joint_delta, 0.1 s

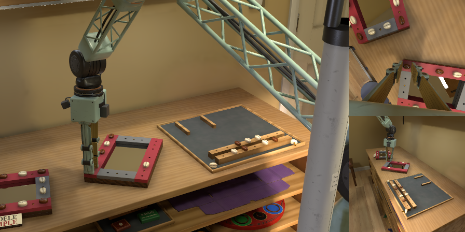R joints -18 56 85 7 43 -39, 853 300 839, -8 7 -99, 78 -62 -11, 33. Torso joints 159. Camera -496 745 1681, 79 -44 -43, -48 -88 1

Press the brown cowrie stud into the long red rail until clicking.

R490486522466473535501
